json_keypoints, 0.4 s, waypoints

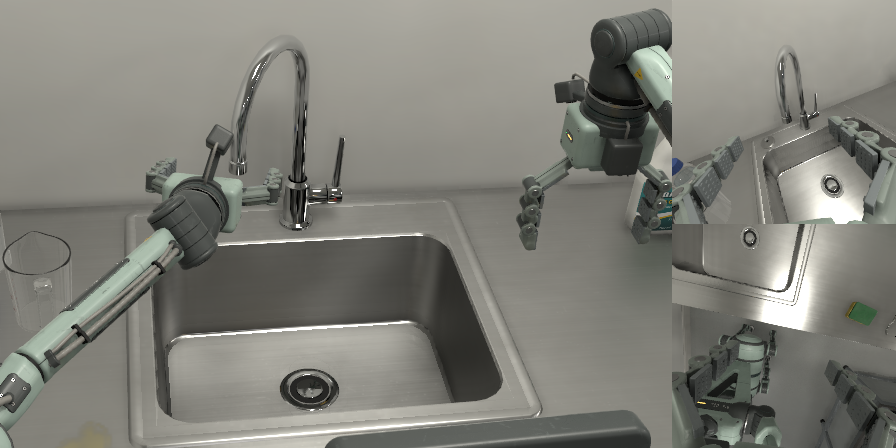R 508 -212 1246, 0 0 -100, 0 -100 0, 116. L 761 159 1189, 92 -24 -31, -26 -97 0, 116. Camera -403 255 1959, 79 -17 -59, -16 -98 6
{"right": {"points": [508.0, -212.3, 1365.9, 508.3, -144.2, 1245.9, 508.2, -280.2, 1245.9]}, "left": {"points": [650.9, 187.9, 1226.0, 743.7, 93.1, 1188.7, 778.7, 224.1, 1189.2]}}

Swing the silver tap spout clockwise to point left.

{"done": true}
